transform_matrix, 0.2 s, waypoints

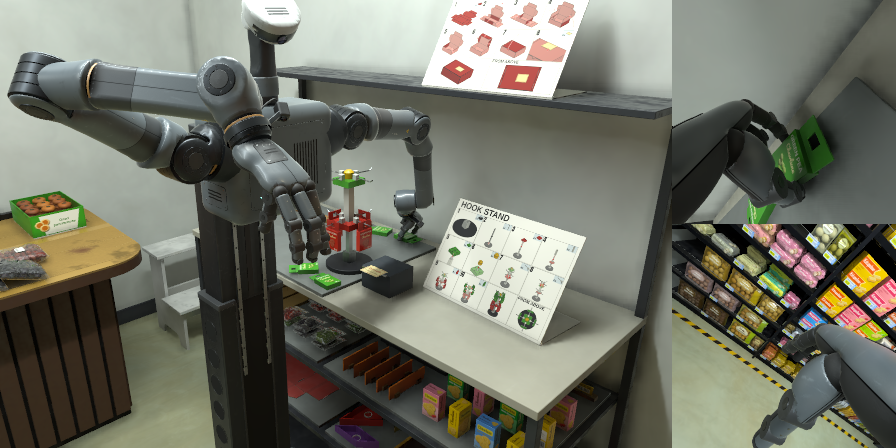R 524 -303 520, 0 0 -100, 100 0 0, 96, tips 17 -13 122, 29 106 123, 6 107 125, -18 107 121. L -161 753 37, -43 1 -90, 11 -99 -6, 33, tips 16 -11 124, 26 -78 125, 6 -44 72, -13 -40 64. Base. Camera 1100 -736 806, -70 63 -35, 67 74 -1
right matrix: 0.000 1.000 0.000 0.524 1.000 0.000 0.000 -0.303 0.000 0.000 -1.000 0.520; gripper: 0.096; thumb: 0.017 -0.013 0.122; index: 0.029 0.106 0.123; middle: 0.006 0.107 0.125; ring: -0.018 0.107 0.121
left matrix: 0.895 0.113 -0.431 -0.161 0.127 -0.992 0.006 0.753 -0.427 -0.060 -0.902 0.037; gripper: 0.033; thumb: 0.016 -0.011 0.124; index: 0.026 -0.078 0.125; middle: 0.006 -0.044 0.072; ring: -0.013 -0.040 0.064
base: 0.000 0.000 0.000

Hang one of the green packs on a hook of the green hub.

right matrix: 0.000 1.000 0.000 0.525 1.000 0.000 0.001 -0.303 0.001 0.000 -1.000 0.520
left matrix: 0.896 0.121 -0.426 -0.160 0.139 -0.990 0.011 0.752 -0.421 -0.069 -0.905 0.060; gripper: 0.018; thumb: 0.017 -0.021 0.123; index: 0.025 -0.066 0.123; middle: 0.006 -0.044 0.069; ring: -0.013 -0.040 0.061
